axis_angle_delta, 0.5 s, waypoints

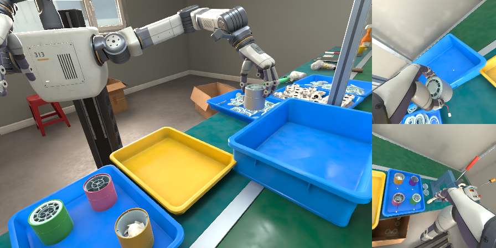R 515 78 310, 0 0 -100, 100 0 0, 96, tips 15 -12 123, 21 106 124, 4 106 125, -13 107 122, -28 104 102. L 429 673 188, 0 -1 -100, -81 -59 1, 57, tips 16 -9 125, 24 -81 126, 7 -82 126, -10 -42 56, -22 -42 51. Base. Camera 983 382 398, -88 10 -46, 15 99 -8

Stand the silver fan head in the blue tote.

right position: 0.0 0.0 0.0; rotation: 0.40 0.91 0.11 0.1
left position: 9.4 7.0 -1.1; rotation: 0.84 -0.46 0.27 0.5; gripper: 4.2; thumb: 0.1 -2.3 -0.3; index: -0.1 1.1 -0.1; middle: 0.0 1.2 -0.2; ring: 0.0 0.0 0.0; little: 0.1 0.1 0.0
base: 0.0 0.0 0.0
